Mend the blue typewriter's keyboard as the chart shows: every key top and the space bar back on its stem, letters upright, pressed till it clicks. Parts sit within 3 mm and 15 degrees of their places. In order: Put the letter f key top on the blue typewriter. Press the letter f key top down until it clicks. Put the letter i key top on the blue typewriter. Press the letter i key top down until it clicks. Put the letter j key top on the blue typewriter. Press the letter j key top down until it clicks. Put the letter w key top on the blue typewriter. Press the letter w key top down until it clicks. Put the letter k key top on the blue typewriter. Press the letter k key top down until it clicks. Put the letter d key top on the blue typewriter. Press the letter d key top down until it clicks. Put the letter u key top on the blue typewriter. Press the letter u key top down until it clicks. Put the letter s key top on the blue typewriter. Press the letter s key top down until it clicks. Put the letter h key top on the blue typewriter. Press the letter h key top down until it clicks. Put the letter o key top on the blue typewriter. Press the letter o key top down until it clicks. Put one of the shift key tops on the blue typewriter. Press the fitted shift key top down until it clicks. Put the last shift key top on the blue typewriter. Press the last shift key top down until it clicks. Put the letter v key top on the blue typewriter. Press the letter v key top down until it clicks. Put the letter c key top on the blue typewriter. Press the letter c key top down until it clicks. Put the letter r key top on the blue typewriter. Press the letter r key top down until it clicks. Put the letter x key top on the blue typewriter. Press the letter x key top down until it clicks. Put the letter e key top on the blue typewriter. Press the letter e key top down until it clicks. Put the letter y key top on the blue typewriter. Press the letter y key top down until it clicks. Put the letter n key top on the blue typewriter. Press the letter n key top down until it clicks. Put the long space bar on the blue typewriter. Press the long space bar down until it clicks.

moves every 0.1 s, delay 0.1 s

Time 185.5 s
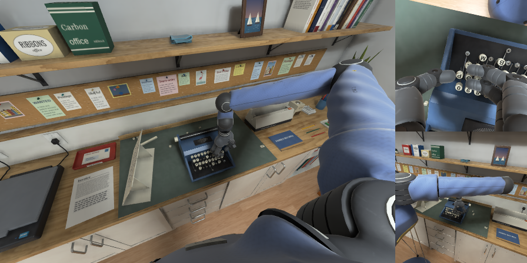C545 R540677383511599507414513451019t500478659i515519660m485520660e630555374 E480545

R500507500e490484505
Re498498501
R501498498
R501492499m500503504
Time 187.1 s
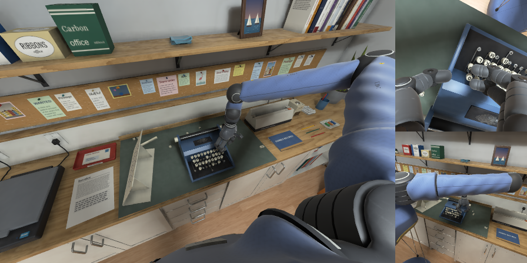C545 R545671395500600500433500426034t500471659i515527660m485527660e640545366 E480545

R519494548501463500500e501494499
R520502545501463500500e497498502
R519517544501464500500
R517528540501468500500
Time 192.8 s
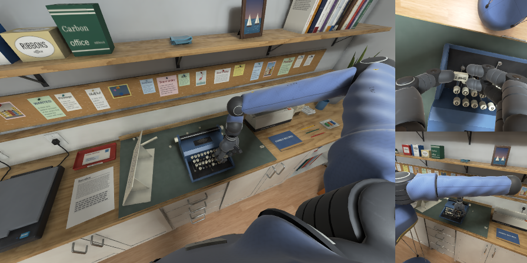C545 R542682373501600500411501455021t500476659i515519660m485521661e639553368 E480545

R500505498m500497498e502502499
Ri500499500
R500498499500500500500
hold
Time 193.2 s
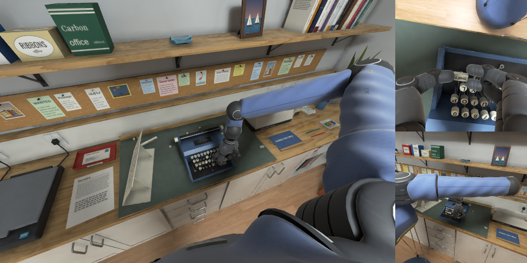C545 R542684373500600500411500455021t500476659i515519660m485521660e639553367 E480545

hold
R499501499
R498503498
Rm500497499
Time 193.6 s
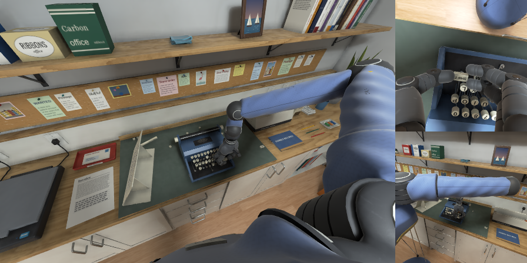C545 R542685373500600500410500455021t500476659i515518660m485521660e639554368 E480545

hold
hold
Rt500501499m500499499
Rt500499500m500500499
Rt500498500i500502500m500502500
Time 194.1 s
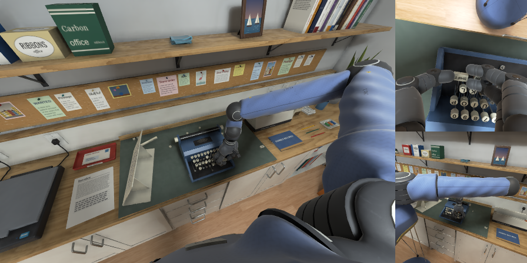C545 R542685373500600500410500455021t500476659i515518660m485521660e639554368 E480545

Rt500497500i500503500m500503500
Rt500496500i500505500m500505500
Rt500495500i500508500m500507500
Rt500497500m500506500
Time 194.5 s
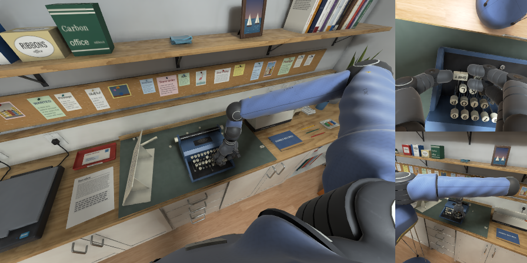C545 R542685373500600500410500455029t500472659i515522660m485525660e639554368 E480545

Rm500505500
hold
Rm500500501
R504497500501500497500i500501500m500499500
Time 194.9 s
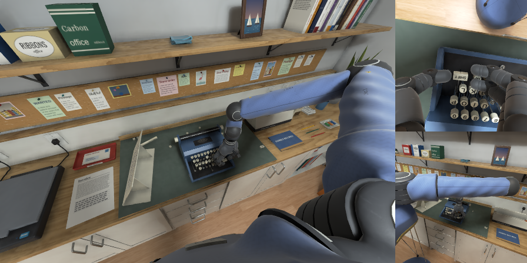C545 R542685373500600500410500455035t500471659i515527660m485530660e639554368 E480545

R512492501503500492500
R516490502505500491500m500498500
R515493502504500492500m500499500
R510501500502500495500
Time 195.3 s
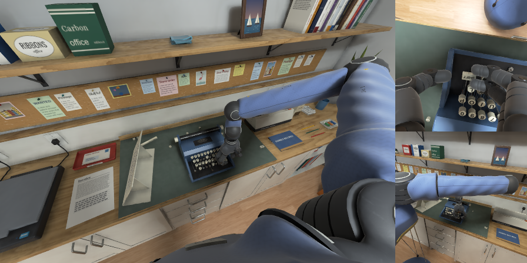C545 R548683374510599505411511456035t500471659i515528660m485528660e636552370 E480545

R504507499501500497500
R500509498
R499507499
R500502499
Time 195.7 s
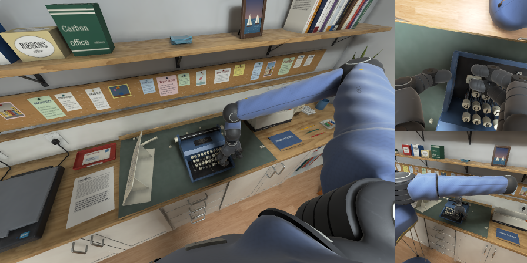C545 R549685374512599506411513456034t500471659i515528660m485526657e635553371 E480545

R501494499e501495499
R499488497498500503500m500502504
R494482491495500510500m500501502
R490482486495500511500m500500501
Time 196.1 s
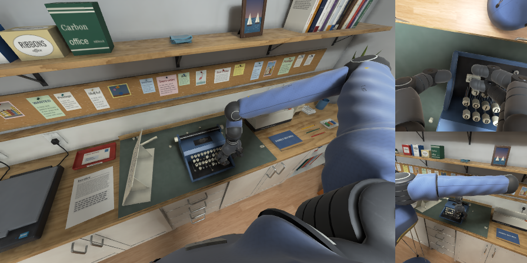C545 R549681372506600503411507455035t500471659i515528660m485528661e641551366 E480545

R488488484497500507500m500499499
R489495487
R493498494
hold
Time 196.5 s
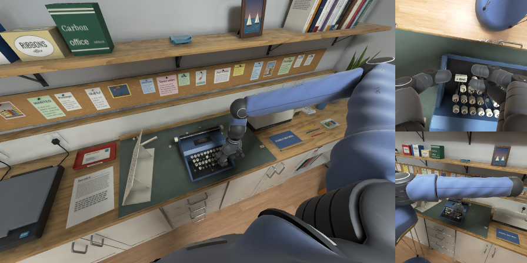C545 R544678368500600500411500455035t500471659i515528660m485527660e643551365 E480545

hold
hold
hold
R507495503500501500500
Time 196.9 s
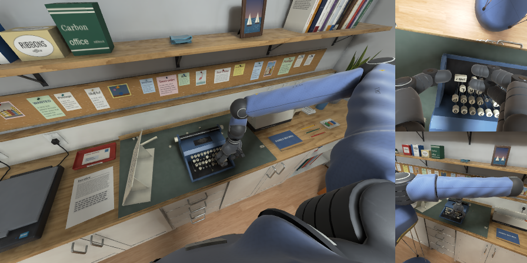C545 R545678368500600500411500455035t500471659i515528660m485527660e643551364 E480545

R517492510500502500500
R532495519500503500500e528499473
R543501525501504499500e533501467
R551504530501505500500e534505463
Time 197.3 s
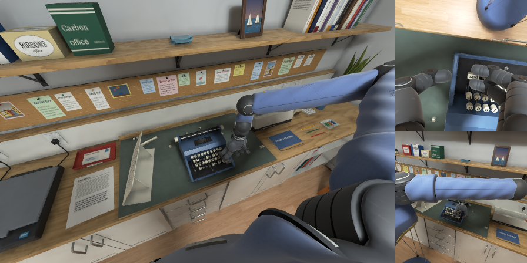C545 R557677376500600500409500459035t500471659i515528660m485527660e653550355 E480545

R553505531500505500500e533507463
R553504532500505500500e527503468
R553507531501505499500
R553505532501506499500
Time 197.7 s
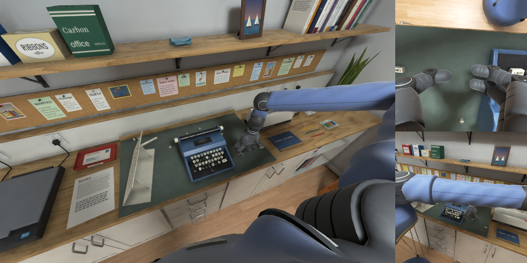C545 R579682390499600499406499466035t500471659i515528660m485527660e665555341 E480545

R553505532501506499500
R553505532501505499500
R550505530501505499500
R544504526501504499500
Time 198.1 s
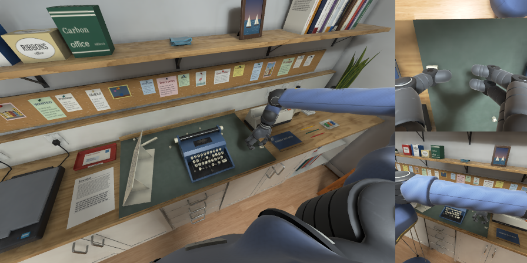C545 R598684402500600499404500472035t500471659i515528660m485527660e669556334 E480545

R536503522501504500500
R525504515
R515505508501502499500
R507503503
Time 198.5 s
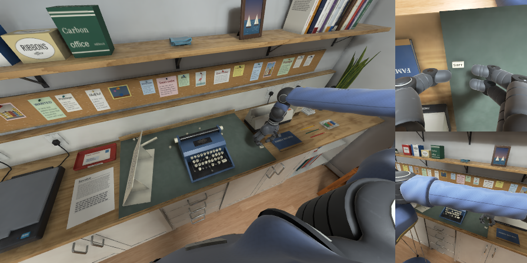C545 R613687411499600499403499477035t500471659i515528660m485527660e671557331 E480545

hold
R499498499
hold
hold
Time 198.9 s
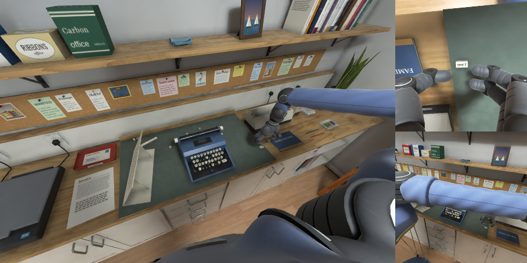C545 R613687411500600500403500478035t500471659i515528660m485527660e671557331 E480545

hold
R498508499
R497518499500499500500
R498521499
R499518500
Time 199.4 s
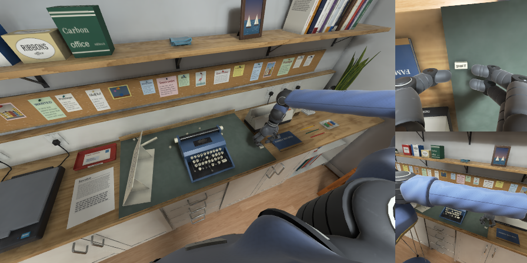C545 R613693411500600500403500477035t500471659i515528660m485527660e670559334 E480545

R499512499
R499507498
R500502498
hold
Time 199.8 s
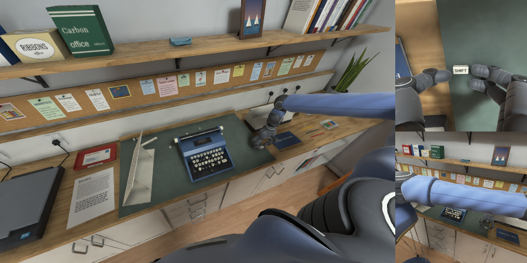C545 R612698411500600500403500477035t500471659i515528660m485527660e669560335 E480545

hold
hold
Rt500505500i500495500m500495500
hold
Rm500495500
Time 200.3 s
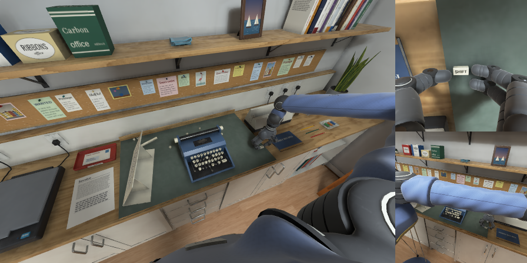C545 R613698411500600500403500477031t500473659i515526660m485525660e669560335 E480545

Rt500503500i500495500m500496500
Rt500503500
hold
Rt500499499i500500499
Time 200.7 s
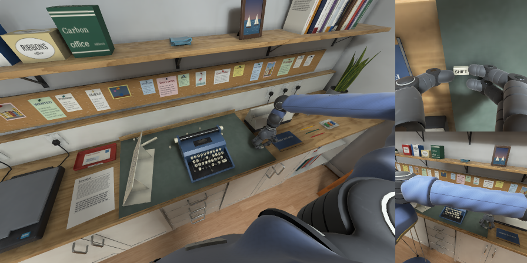C545 R613698411500600500403500477023t500476659i515522660m485521660e669560335 E480545

Rt500501498i500498499m500499499
R499497499
R499493499t500503499i500497500m500497499
R499488499i500496499
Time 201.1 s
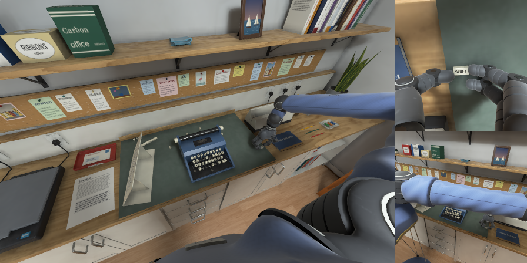C545 R613698411500600500403500477022t500476658i515521660m485520660e669560335 E480545

R500482498t500503499
R499480498t500503499i500495498m500498500
R499482499m500498500
R499487500
